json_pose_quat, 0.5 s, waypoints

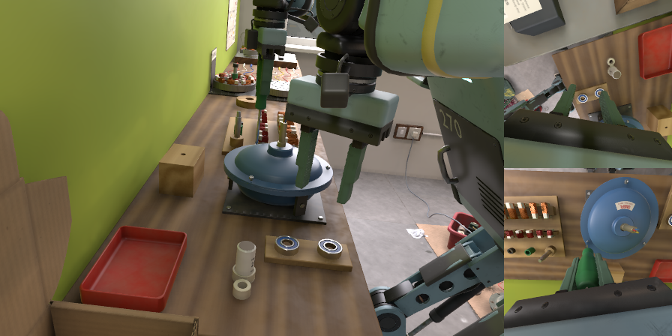R 489 -123 208, 0 0 -100, -25 97 0, 27. L 400 268 183, 1 0 -100, 87 -50 2, 45. Base. Camera 484 689 387, 1 -91 -42, -99 -5 9
{"right": {"position": [0.489, -0.123, 0.208], "rotation": [0.002, 0.125, -0.992, 0.000], "gripper": 0.027}, "left": {"position": [0.400, 0.268, 0.183], "rotation": [0.006, 0.866, 0.499, 0.005], "gripper": 0.045}, "base": [0.000, 0.000, 0.000]}

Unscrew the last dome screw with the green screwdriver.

{"right": {"position": [0.489, -0.122, 0.229], "rotation": [0.002, -0.221, -0.975, -0.001], "gripper": 0.000}, "left": {"position": [0.401, 0.268, 0.183], "rotation": [0.005, 0.867, 0.498, 0.005]}}
